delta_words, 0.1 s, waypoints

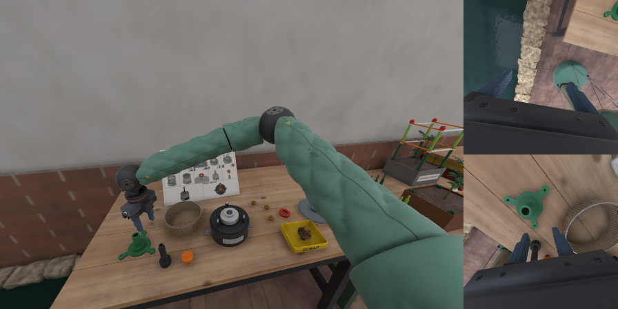R -327 513 448, 0 100 0, 32 0 95, 46. L -628 299 105, 0 100 0, 98 0 21, 110. Base. Camera 640, 0 44 90, 100 -1 0

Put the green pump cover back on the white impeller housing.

R left 23 down 11 near 4 ccw 1 L right 0 tipaway 0 B500500500
